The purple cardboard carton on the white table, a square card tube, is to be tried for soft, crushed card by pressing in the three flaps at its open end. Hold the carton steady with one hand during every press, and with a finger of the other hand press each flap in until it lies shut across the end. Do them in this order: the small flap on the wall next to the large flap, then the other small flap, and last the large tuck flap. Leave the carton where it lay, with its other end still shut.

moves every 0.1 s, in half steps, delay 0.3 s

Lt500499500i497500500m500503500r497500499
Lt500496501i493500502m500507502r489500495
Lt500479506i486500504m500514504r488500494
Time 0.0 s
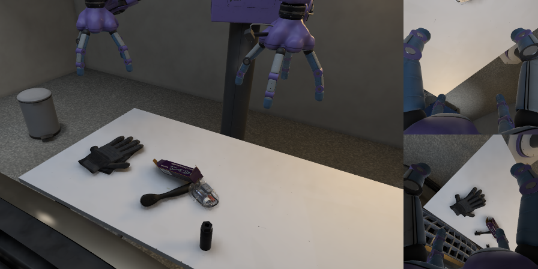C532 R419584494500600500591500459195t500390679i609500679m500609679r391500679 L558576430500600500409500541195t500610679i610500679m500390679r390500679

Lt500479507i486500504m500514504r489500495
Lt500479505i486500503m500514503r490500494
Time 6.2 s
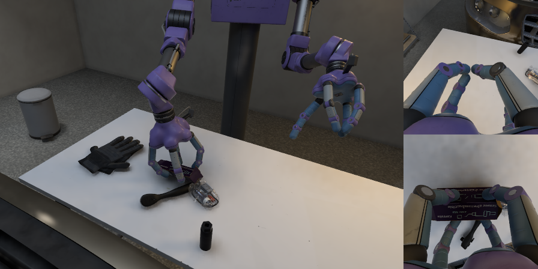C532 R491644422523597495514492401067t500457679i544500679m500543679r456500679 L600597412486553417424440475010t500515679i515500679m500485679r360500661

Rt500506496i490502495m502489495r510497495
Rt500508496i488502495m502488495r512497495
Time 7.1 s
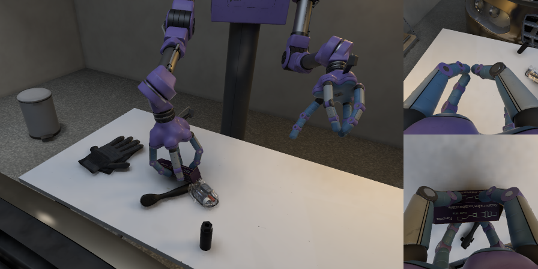C532 R491644422523597495514492401056t500461678i538498678m499537678r463501678 L600597412486553417424440475010t500515679i515500679m500485679r360500661

R494498503i491505496m504492497r508495497
R494498503
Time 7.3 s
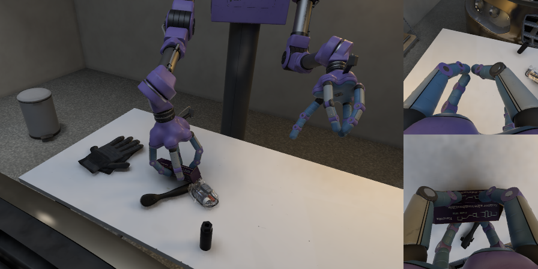C532 R491644422523597495514492401056t500461678i537498678m499537678r463501678 L600597412486553417424440475010t500515679i515500679m500485679r360500661

R495500505
R495500505
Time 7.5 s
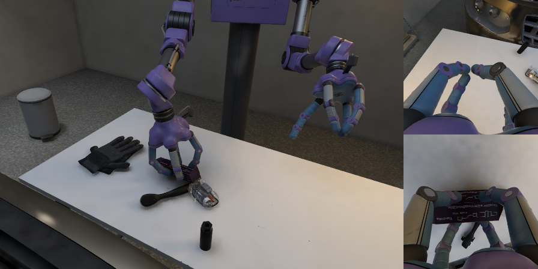C532 R490644423523597495514492401056t500461678i537498678m499537678r463501677 L600597412485553417424440475010t500515679i515500679m500485679r360500661

R495498505t500507497r508494497
R494498503
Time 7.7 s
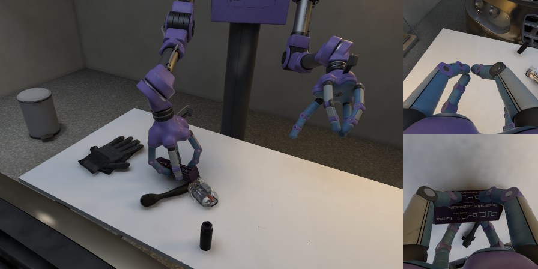C532 R490644423523597495514492401056t500461678i537498678m499537678r463501677 L600597412485553417424440475010t500515679i515500679m500485679r360500661

R492500503
R493500505
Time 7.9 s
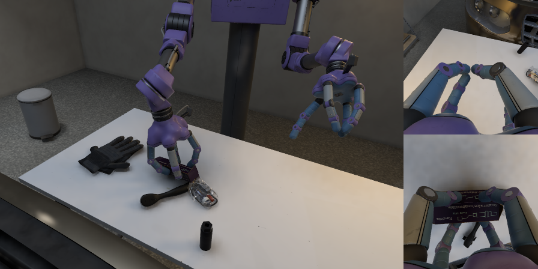C532 R489644424523597496514492401056t500461678i537498678m499537678r463501677 L600597412485553417424440475010t500515679i515500679m500485679r360500661

R495500505i491506496m505492496r508493497
R496498502
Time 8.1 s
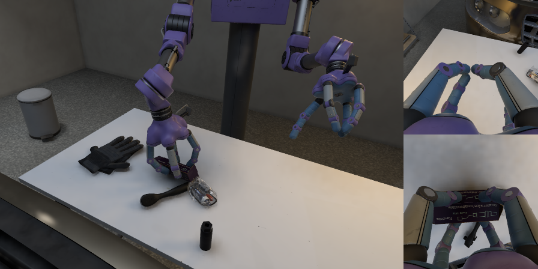C532 R489644424523597495514492401056t500461678i537498678m499537678r463501677 L600597412485553417424440475010t500515679i515500679m500485679r360500661

R498498500
R498498500
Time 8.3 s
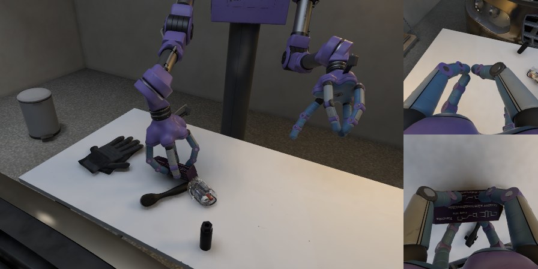C532 R488644425523597496514492401056t500461678i537498678m499537678r463501677 L600597412485553417424440475010t500515679i515500679m500485679r360500661

hold
Rt500508497i491506497m506492497r508493497
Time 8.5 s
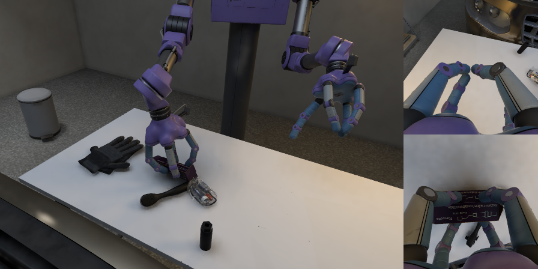C532 R488644425523597495514492401056t500461678i537498678m499537678r463500677 L600597412485553417424440475010t500515679i515500679m500485679r360500661

hold
hold
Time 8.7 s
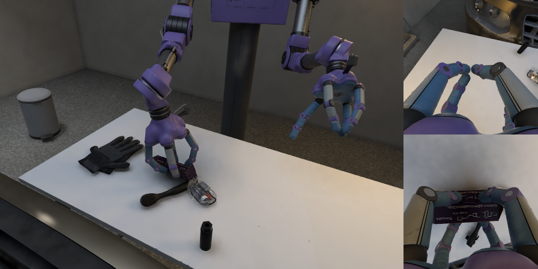C532 R487644425523597496514492401056t500461678i537499678m499537677r463500677 L600597412486553417424440475010t500515679i515500679m500485679r360500661

R498498500
R498494502
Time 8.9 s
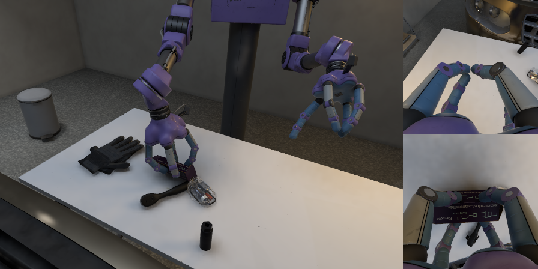C532 R487644425523597496514492401056t500461678i537499678m499537677r463500677 L600597412486553417424440475010t500515679i515500679m500485679r360500661

R496490502
R496488502
R498488502m507491497
